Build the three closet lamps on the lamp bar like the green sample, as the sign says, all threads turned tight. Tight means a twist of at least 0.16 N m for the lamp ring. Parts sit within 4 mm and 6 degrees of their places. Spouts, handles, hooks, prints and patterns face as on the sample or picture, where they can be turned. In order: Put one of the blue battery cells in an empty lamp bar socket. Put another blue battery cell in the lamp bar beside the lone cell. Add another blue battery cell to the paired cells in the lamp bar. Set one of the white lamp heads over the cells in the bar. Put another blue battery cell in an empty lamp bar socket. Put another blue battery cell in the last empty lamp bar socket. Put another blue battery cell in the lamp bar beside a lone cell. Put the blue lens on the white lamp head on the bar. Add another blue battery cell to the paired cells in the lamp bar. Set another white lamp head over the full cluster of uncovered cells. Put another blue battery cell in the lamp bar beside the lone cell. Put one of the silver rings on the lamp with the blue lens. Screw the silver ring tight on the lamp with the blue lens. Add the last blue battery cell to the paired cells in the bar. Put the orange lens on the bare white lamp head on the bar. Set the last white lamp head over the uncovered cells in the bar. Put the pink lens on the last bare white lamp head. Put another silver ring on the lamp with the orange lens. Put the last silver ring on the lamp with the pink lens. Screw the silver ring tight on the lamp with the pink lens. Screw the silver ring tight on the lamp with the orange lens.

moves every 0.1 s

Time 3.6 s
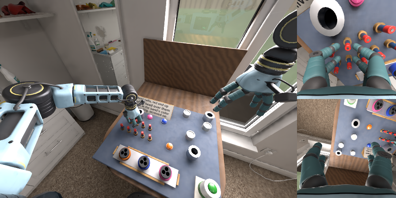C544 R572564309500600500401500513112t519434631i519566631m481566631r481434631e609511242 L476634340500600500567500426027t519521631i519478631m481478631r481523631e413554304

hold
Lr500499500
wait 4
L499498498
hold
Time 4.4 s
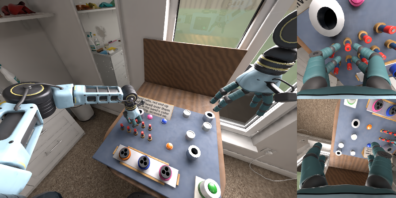C544 R572564309500600500401500513112t519434631i519566631m481566631r481434631e609511242 L476634340500600500568500426027t519522631i519479631m481479631r481522631e413554304

hold
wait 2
L499500497t500497499i500502500m500502500r500497499
L499500495t500494498i500507498m500507498r500492497
L499499495t500498500i500502500m500502500r500497500
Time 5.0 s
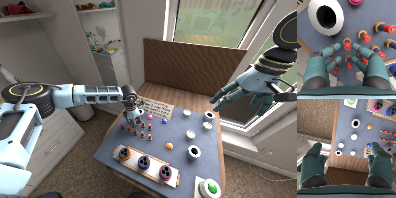C544 R572564309500600500401500513112t519434631i519566631m481566631r481434631e609511242 L476634340500600500567500426023t519519631i519480630m481480630r481519630e413554304

Lt500495499i500507498m500507498r500493498
Lt500500501i500500501m500500501r500500501
Lt500495498i500507498m500507498r500494498
Lt500502501i500498502m500498502r500503502
Li500498501m500498501r500503501
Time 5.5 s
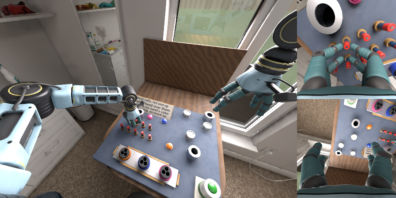C544 R572564309500600500401500513112t519434631i519566631m481566631r481434631e609511242 L476634339500600500568500426013t519515630i519486630m481486630r481514629e412554303

hold
hold
L501500499500498500500t500495500i500504500m500504500r500496500
L501499500500497501500
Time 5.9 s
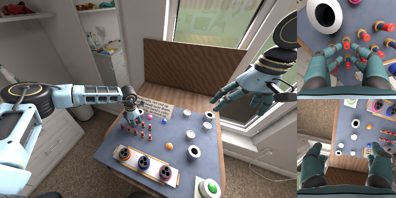C544 R572564309500600500401500513112t519434631i519566631m481566631r481434631e609511242 L476634339500600500568500427015t519516631i519484631m481484631r481516631e412554304

L502499500500496501500t500495500
L501499500500495500500t500499500i500501500m500501500r500499500
L501499499500495500500t500496498i500506498m500505498r500495498
L500497498500495500500t500494497i500509496m500508497r500493497
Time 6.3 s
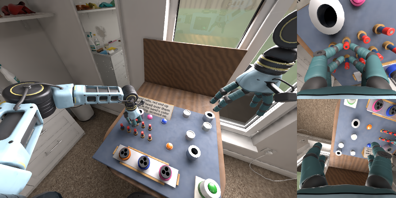C544 R572564309500600500401500513112t519434631i519566631m481566631r481434631e609511242 L477634339500600500572500431010t519513631i519486631m481488630r481512630e413554304

L500486498t500496498i500507497m500505498r500495498
L500472496t500496499i500507498m500504499r500496499
L504458483i500507498e493480496
L509452466500501500500t500495499e491475494
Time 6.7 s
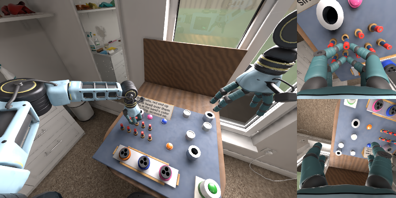C544 R572564309500600500401500513112t519434631i519566631m481566631r481434631e609511242 L477624336500600500574500432009t519513631i519487631m481493629r481508629e412551303

L514462445500502500500t500494498i500509497m500503499r500497499e491480494
L518478430500502500500t500493497i500511496m500504498r500496498e495485496
L521491421500502500500t500492497i500513495m500506498r500494498
L521499418499503500500i500514494m500507497r500493497
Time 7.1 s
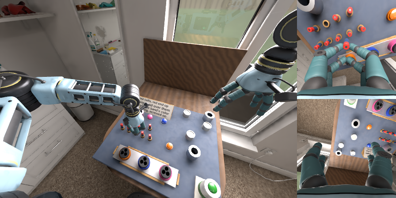C544 R572564309500600500401500513112t519434631i519566631m481566631r481434631e609511242 L484617315500600501572501431008t519512631i519487631m481494628r481507628e410545302

L521501419t500491496i500516493m500508496r500492496
L519502424499503500500i500515493
L516502438m500507496
L511502453499502500500
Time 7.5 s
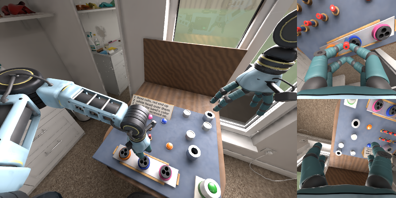C544 R572564309500600500401500513112t519434631i519566631m481566631r481434631e609511242 L490617292499600501570501429008t519512630i519487630m481494628r481506628e416544305

L506505472
L502508486
L500509495
L500508498
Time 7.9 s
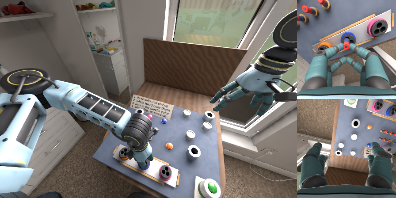C544 R572564309500600500401500513112t519434631i519566631m481566631r481434631e609511242 L491620287499600500569501428008t519512630i519487630m481494628r481506628e420545306

hold
hold
hold
hold
L499503498e502499500
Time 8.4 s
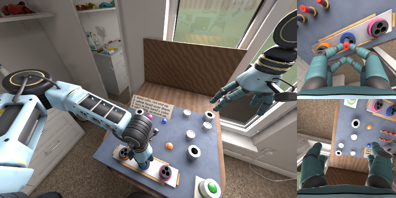C544 R572564309500600500401500513112t519434631i519566631m481566631r481434631e609511242 L491620287500600500569500428008t519512630i519487630m481494628r481506628e420546306

L499507497e502501501
L499512497e504504501
L499515498e502506502
L500517499
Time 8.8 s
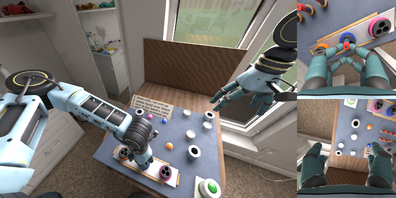C544 R572564309500600500401500513112t519434631i519566631m481566631r481434631e609511242 L491624287499600500569500428008t519512630i519487630m481494628r481506628e421547307

L500518499
L499518499
L499516499
L499511499
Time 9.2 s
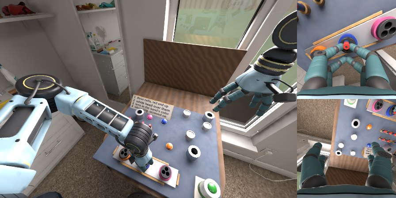C544 R572565309500600500401500513112t519434631i519566631m481566631r481434631e609511242 L491630287499600500569500428008t518512630i519488630m481494628r481506628e422550307

hold
hold
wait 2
L500499499t500495498i500508497m500504498r500496498
L499498499t500501500i500501500m500499500r500499500
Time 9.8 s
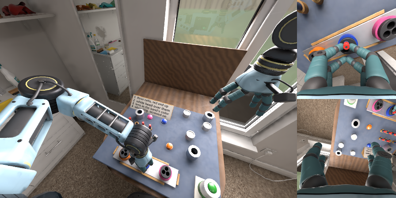C544 R572565309500600500401500513112t519434631i519566631m481566631r481434631e609511242 L491632286500600500569500428009t518512630i519487630m481494628r481506628e422551307

L499497499t500502500i500498500m500498500r500502500
L499495499t500504500i500496500m500496500r500504500
L499486500r500504500
L497477505
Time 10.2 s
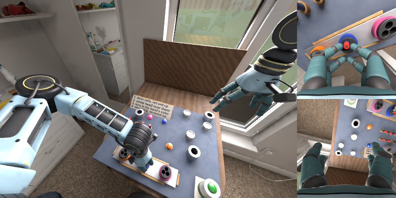C544 R572565309500600500401500513112t519434631i519566631m481566631r481434631e609511242 L491629287500600500569501428016t518516631i519484631m481490628r481510628e422550307

L490475523m500495501r500505501
L481481545500501500500t500501500m500494502r500506502
L475488562i500499500m500494502r500506502
L471493569500502500500t500501500m500495502r500505502
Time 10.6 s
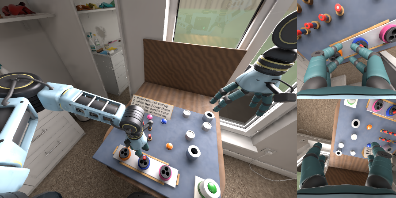C544 R572565309500600500401500513112t519434631i519566631m481566631r481434631e609511242 L485623301500600500569500427018t518517631i519483631m481485630r481515630e413547304

L470497571
L471503568
L478518550500501500500
L487532529e502513502
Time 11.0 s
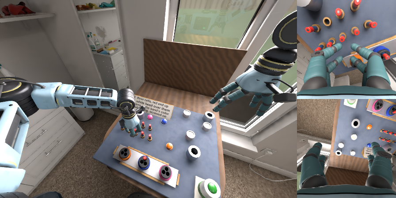C544 R572565309500600500401500513112t519434631i519566631m481566631r481434631e609511242 L477625322500600499568499426019t518517631i519482631m481483631r481517631e406548300

L494534512501501500500e506512504
L498527503
L499515500
L500507498
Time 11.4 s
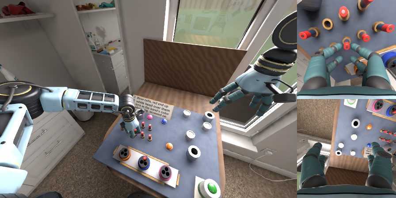C544 R572565309500600500401500513112t519434631i519566631m481566631r481434631e609511242 L476634323500600499567500426019t518517631i519482631m481482631r481517631e408552301

hold
hold
hold
L500500499500498500500t500496500i500504500m500504500r500496500
L500500498500497500500
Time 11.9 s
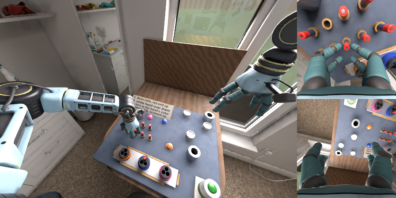C544 R572565309500600500401500513112t519434631i519566631m481566631r481434631e609511242 L476634323500600500568500427016t518516631i519484631m481484631r481516631e408552301

L500500498500496500500m500504500r500496500
L500499498500495500500t500496500i500504500m500504500r500496500
L500499498500495500500t500498500i500504499m500504499r500496499
L500497499500495500500t500495498i500510496m500509496r500491496
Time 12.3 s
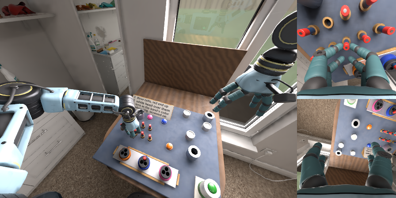C544 R572565309500600500401500513112t519434631i519566631m481566631r481434631e609511242 L476634323500600500572500430011t518513631i519486631m481488630r481511630e408552301

L500486499t500491496i500515493m500513494r500487494
L501473496m500512494r500488494
L506461479t500490496i500515494m500509496r500491496
L512458460500499500500
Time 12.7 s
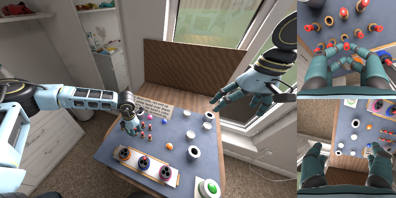C544 R572565309500600500401500513112t519434631i519566631m481566631r481434631e609511242 L477626320500600500573500432009t518512630i519487630m481494628r481506628e407549300

L517465441e502481499
L520475429
L521484425
L520488427
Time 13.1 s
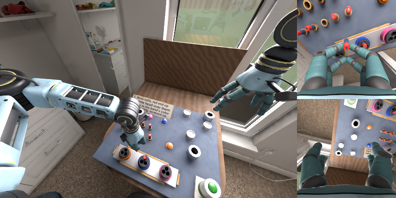C544 R572564309500600500401500513112t519434631i519566631m481566631r481434631e609510242 L484616298500600501574501433009t518512630i519487630m481494628r481506628e409543301

L516491440
L511495455499499500500
L506501474
L503506487
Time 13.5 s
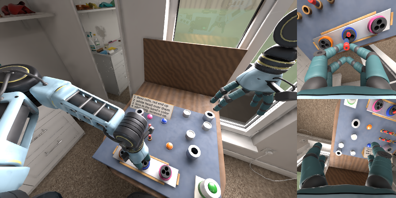C544 R572564309500600500401500513112t519434631i519566631m481566631r481434631e609510242 L488615284500600501574501433009t518512630i519487630m481494628r481506628e416542304

L501508495
L500507498
hold
L499502499
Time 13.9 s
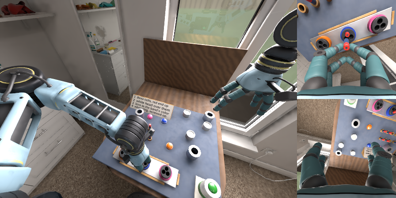C544 R572564309500600500401500513112t519434631i519566631m481566631r481434631e609510242 L488617284500600500574500433009t518512630i519487630m481494628r481506628e417543305

hold
hold
hold
L499504499
L499509498
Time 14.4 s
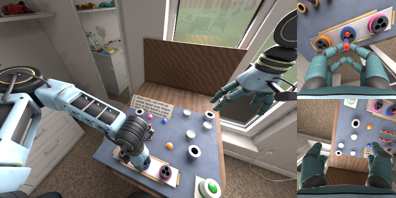C544 R572564309500600500401500513112t519434631i519566631m481566631r481434631e609511242 L488618284500600500574500433009t518512630i519487630m481494628r481506628e417543305

L499513498
L499514498
L499515499
L499516499
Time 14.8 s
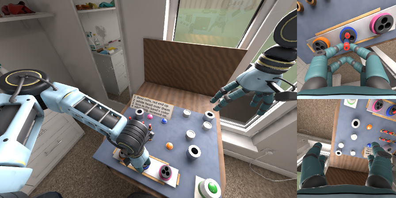C544 R572564309500600500401500513112t519434631i519566631m481566631r481434631e609510242 L488623284500600500574500433009t518512630i519487630m481494628r481506628e418546305

L499518499
L499519499
L499518499e505507502
L499515499
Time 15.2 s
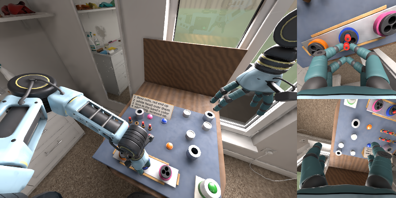C544 R572564309500600500401500513112t519434631i519566631m481566631r481434631e609511242 L488629283500600500574500433009t518512630i519487630m481494628r481506628e419549306

L500510499
hold
hold
L499500499
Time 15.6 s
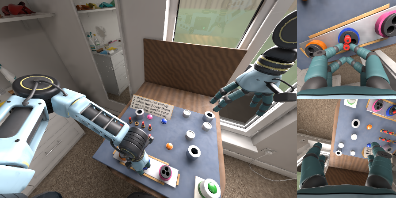C544 R572564309500600500401500513112t519434631i519566631m481566631r481434631e609511242 L488632283500600500574500433009t518512630i519487630m481494628r481506628e420550307

hold
hold
L500499499t500495498i500508497m500504498r500496498
L500498499t500499500i500499500m500501500r500501500
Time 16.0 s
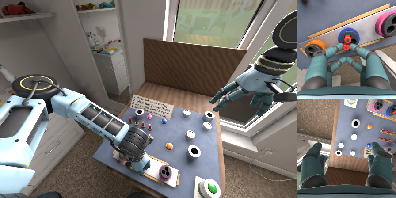C544 R572564309500600500401500513112t519434631i519566631m481566631r481434631e609511242 L488631283500600500574500433009t518512630i519487631m481494628r481506628e420550307

L500497499t500502500i500498500m500498500r500502500
L500495499t500504500i500496500m500496500r500504500
L499486499
L499477500500502500500r500502500
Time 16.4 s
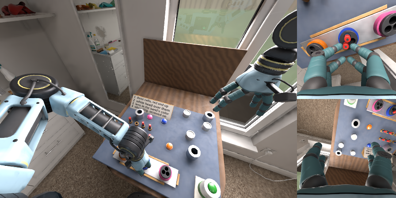C544 R572564309500600500401500513112t519434631i519566631m481566631r481434631e609511242 L488629283500600500574500433017t518516630i519483631m481490628r481510628e420549306

L498473507500506500500m500495501r500505501
L498476514500512500500t500501500m500494502r500506502
L497485525500518500500m500494502r500506502
L496493532500522500500t500501501m500495502r500505502
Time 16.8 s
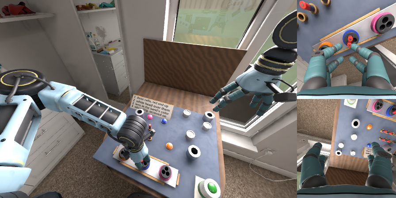C544 R572564309500600500401500513112t519434631i519566631m481566631r481434631e609511242 L487622289500600500564500423018t518517630i519482631m481485630r481515630e416545305

L496499537500524500500
L496502538500525500500
L496503538501526500500t500501500
L497504538501526500500
